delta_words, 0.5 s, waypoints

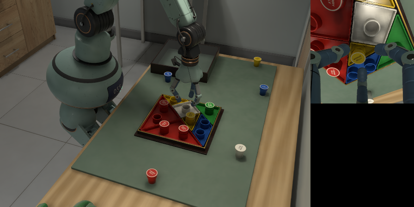R 120 751 1051, 1 100 -3, 100 -1 6, 46, tips 0 -31 146, 27 15 146, -27 16 146. Base. Camera 857, 0 59 81, 100 0 0

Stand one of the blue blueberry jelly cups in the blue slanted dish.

R left 44 down 6 away 185 tipaway 1 cw 34 close 1t500501500i500500500m500500500
